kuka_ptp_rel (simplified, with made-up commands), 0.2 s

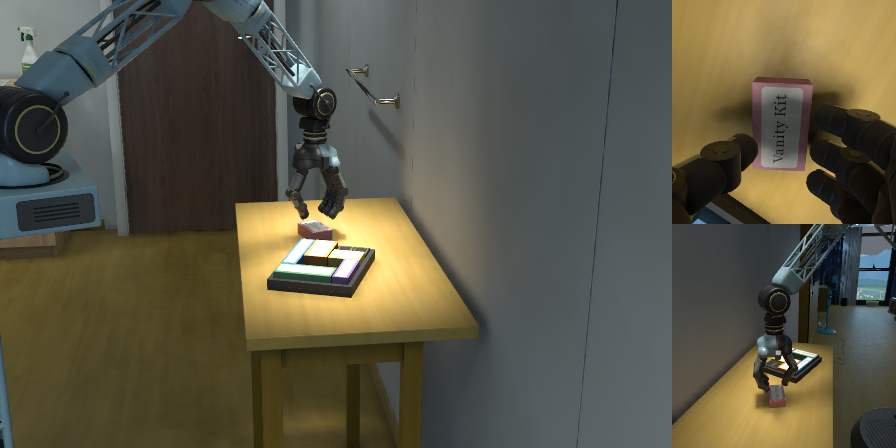R joints -20 54 -2 85 2 41 17, 784 243 76, 0 -1 -100, 100 2 0, 41, tips 0 -33 176, 30 31 178, 0 31 178, -30 31 178. Torso joints 570. Camera -148 -1823 780, 41 86 -31, 90 -43 0

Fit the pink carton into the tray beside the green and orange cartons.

PTP_REL {A1 0.00, A2 0.26, A3 0.00, A4 -0.19, A5 0.01, A6 -0.06, A7 0.00}
GRIP(41.6)
